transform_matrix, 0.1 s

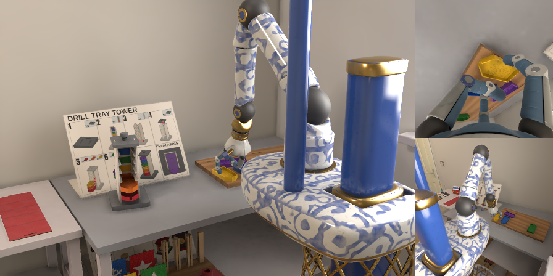R 428 17 54, 28 -1 -96, 96 -1 28, 66, tips 0 28 103, 41 24 147, -41 24 147. Base. Camera -950 909 688, 83 -47 -29, -50 -87 -2
matrix: 0.016 0.961 0.275 0.428 1.000 -0.013 -0.010 0.017 -0.006 0.275 -0.961 0.054; gripper: 0.066; thumb: 0.000 0.028 0.103; index: 0.041 0.024 0.147; middle: -0.041 0.024 0.147
base: 0.000 0.000 0.000

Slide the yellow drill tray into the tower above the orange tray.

matrix: 0.016 0.961 0.276 0.429 1.000 -0.013 -0.011 0.018 -0.007 0.276 -0.961 0.033; thumb: 0.000 0.028 0.102; index: 0.041 0.023 0.147
